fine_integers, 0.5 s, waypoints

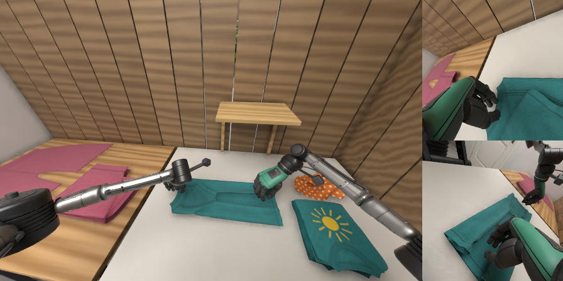R 522 -146 839, -1 1 -100, -36 93 1, 12, tips 15 33 125, 21 60 125, 4 60 126, -13 61 122, -28 63 109. L 513 214 840, 0 0 -100, -73 -68 0, 12, tips 15 -33 124, 21 -60 125, 4 -60 125, -12 -61 122, -28 -63 110. Base. Camera 136 14 1343, 83 13 -54, 15 -99 -1
52206,-14584,83883,5784,-30814,-125,1228,1518,3300,12455,2073,6044,12544,414,6013,12565,-1261,6111,12152,-2785,6284,10931,51262,21362,84026,-28796,12482,73,1169,1477,-3339,12434,2077,-5988,12505,403,-6029,12519,-1236,-6106,12185,-2768,-6265,10955,0,0,0

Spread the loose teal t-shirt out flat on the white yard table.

52176,-14386,83683,8157,-30269,4,1230,1536,3291,12492,2072,6063,12549,413,5975,12515,-1263,6104,12154,-2779,6280,10933,51262,21362,83626,-28998,12025,75,1134,1506,-3372,12412,2074,-5987,12566,377,-6035,12502,-1238,-6099,12187,-2763,-6260,10957,2,2,3
